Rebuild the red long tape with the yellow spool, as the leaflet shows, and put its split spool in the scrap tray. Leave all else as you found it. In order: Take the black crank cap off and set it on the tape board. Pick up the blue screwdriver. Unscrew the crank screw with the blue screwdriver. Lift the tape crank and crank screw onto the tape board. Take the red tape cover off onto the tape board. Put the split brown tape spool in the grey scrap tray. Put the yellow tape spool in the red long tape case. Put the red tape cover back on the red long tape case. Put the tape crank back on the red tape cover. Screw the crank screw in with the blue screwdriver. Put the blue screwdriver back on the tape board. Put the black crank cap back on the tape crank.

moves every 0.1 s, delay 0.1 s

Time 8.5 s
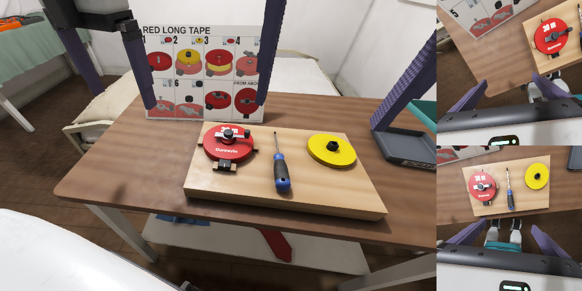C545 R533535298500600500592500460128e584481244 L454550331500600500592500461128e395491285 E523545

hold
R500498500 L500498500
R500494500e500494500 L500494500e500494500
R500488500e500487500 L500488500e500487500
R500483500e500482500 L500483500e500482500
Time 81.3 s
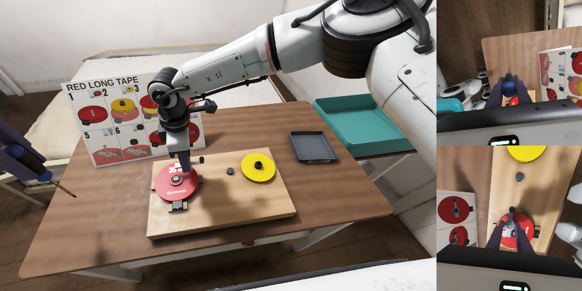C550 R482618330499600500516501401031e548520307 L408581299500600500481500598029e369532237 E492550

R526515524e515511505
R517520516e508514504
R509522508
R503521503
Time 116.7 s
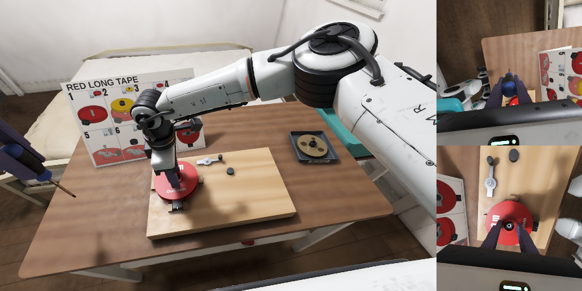C550 R469626319500600500516500401043e538531307 L408580299500600500481500598029e369532237 E492550

R500504500
R500504500
R500504500
hold
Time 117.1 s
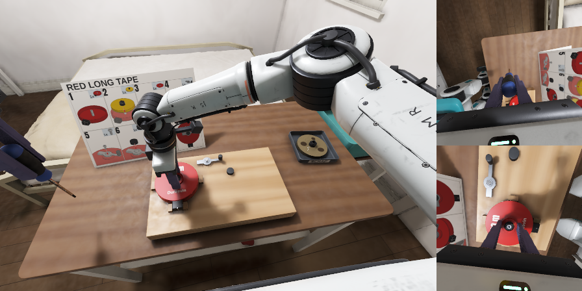C550 R469627319500600500516500401043e538532307 L408580299500600500481500598029e369532237 E492550

hold
R500500500
hold
hold
hold
R500500500500500500513
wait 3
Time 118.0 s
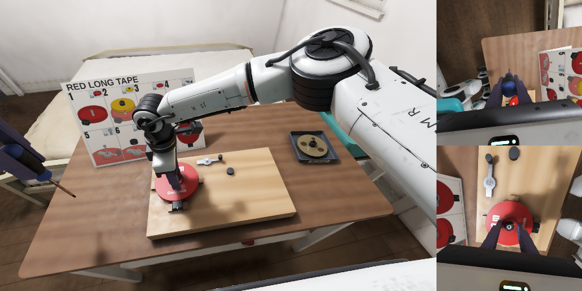C550 R469627319500600500516500401056e538532307 L408580299500600500481500598029e369532237 E492550

hold
hold
R500499500
R500496500
R503492502
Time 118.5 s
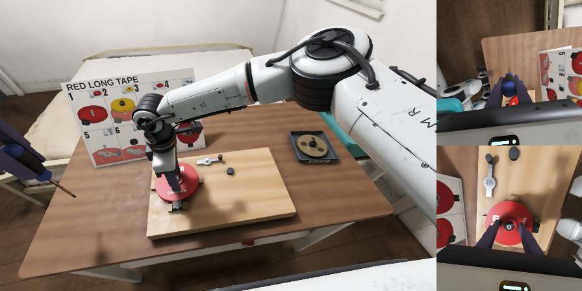C550 R470626319500600500516500401056e538531307 L408580299500600500481500598029e369532237 E492550

R508487507
R515485514
R523488521
R529492527
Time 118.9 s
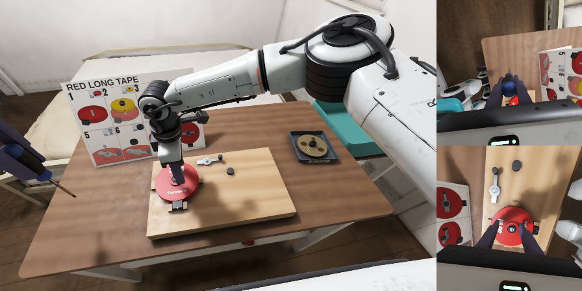C550 R476621325500600500516500401056e545528308 L408580299500600500481500598029e369532238 E492550

R533495530
R532497529
R527500524
R519503517
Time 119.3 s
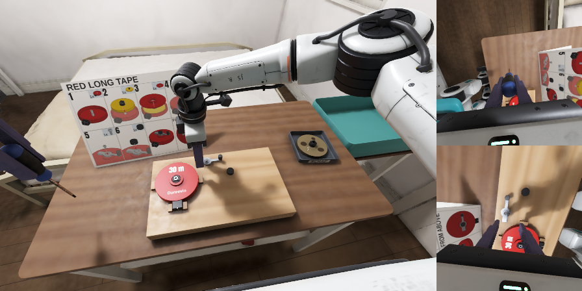C550 R489619337500600500516500401056e556528310 L408580299500600500481500598029e368532237 E492550

R510504509
R504503504
hold
hold
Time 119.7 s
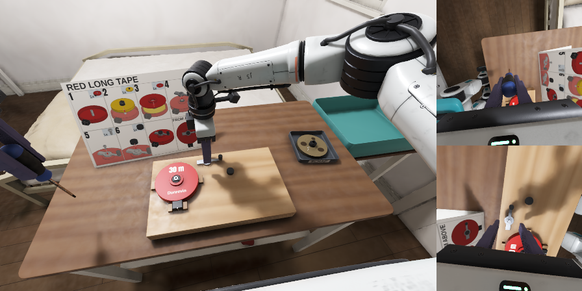C550 R492621340500600500516500401056e557529310 L408580299500600500481500598029e369532237 E492550

R500504500500500500490
R500510500
R500518499500499499500
R499522500
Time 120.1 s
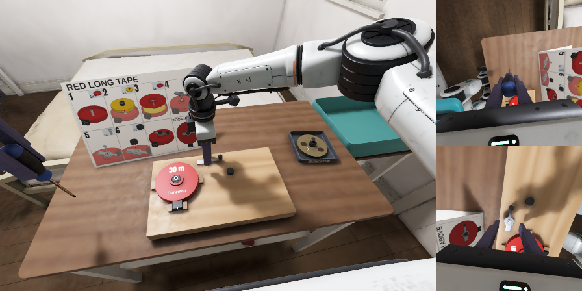C550 R492627339501600500517499401046e556532310 L408580299500600500481500598029e369532237 E492550

R499520500
R500515500
R501510500
R500504501
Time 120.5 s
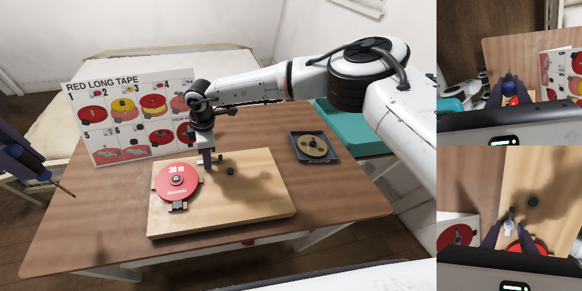C550 R492632339501600500517500401046e555536310 L408580299500600500481500598029e369532238 E492550

R500501500
hold
R500500500
hold
R500500500500500500460
R500500500500500500460
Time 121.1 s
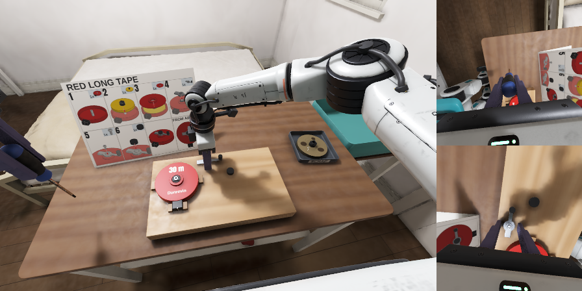C550 R492633339501600500517500401046e555536310 L408580299500600500481500598029e369532237 E492550

R500500500500500500460
R500500500500500500462
hold
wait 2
R500496500
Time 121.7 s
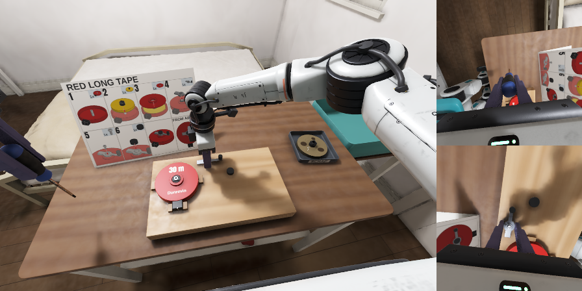C550 R492633340501600500517500401031e555536310 L408580299500600500481500598029e369532237 E492550

R500491500
R500483500
R499477499
R497474497
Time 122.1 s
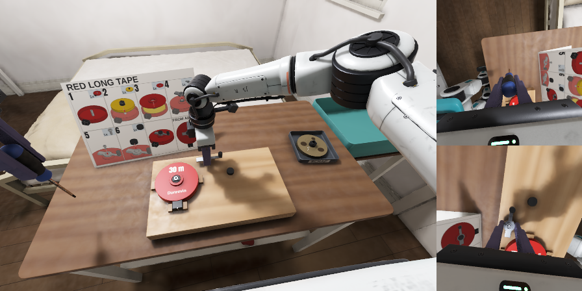C550 R492624339501600500517500401031e556532310 L408580299500600500481500598029e369532237 E492550

R492474493e497482498
R483479484
R473485475
R466490469500500501500
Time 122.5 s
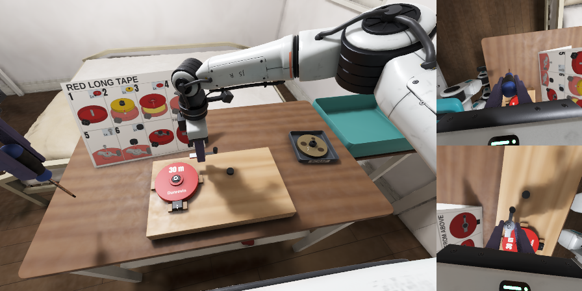C550 R483616331501600500517500401031e552526309 L408580299500600500481500598029e369532238 E492550

R464494467
R468499471
R476505478
R486512487
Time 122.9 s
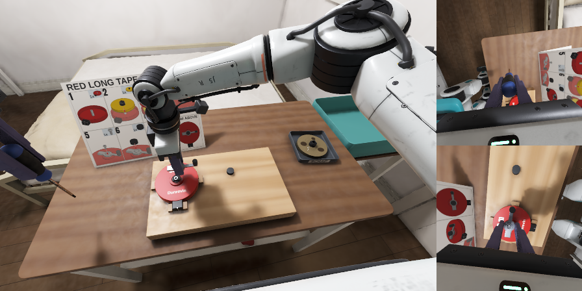C550 R471616320500600500517500401031e541526307 L408580299500600500481500598029e369532238 E492550

R494515495
R498513499
R500508500
hold
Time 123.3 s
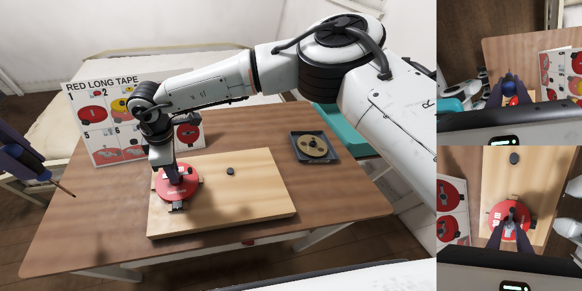C550 R469621319500600500517500401031e539529307 L408580299500600500481500598029e369532237 E492550

hold
R500500500500501500500
hold
hold
hold
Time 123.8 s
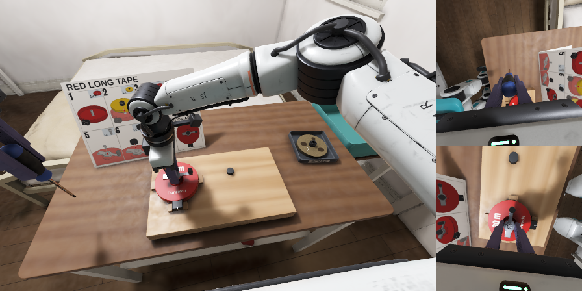C550 R469622319500600500516500401031e539529307 L408580299500600500481500598029e369532237 E492550

R500500500500499500500
hold
R500501500
R500503500
R500504500
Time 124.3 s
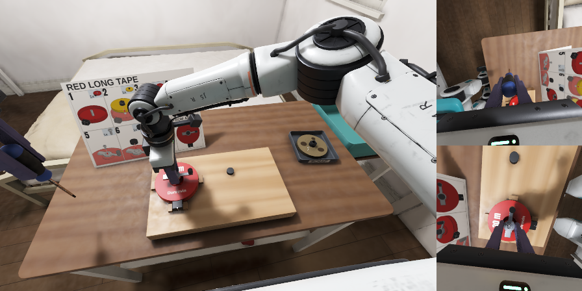C550 R469622319500600500517500401031e539529307 L408580299500600500481500598029e369532237 E492550

R500504500
R500503500
R500503500
R500504500
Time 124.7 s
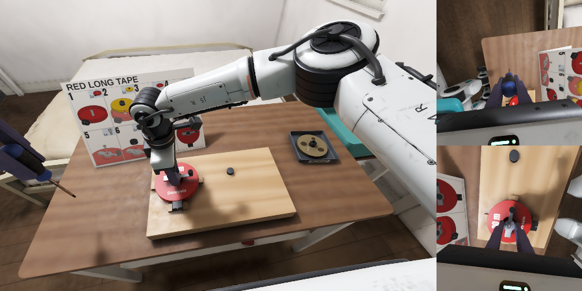C550 R469624319500600500517500401031e539530307 L408580299500600500481500598029e369532238 E492550

R500505500
R500503500
hold
hold
R500500500
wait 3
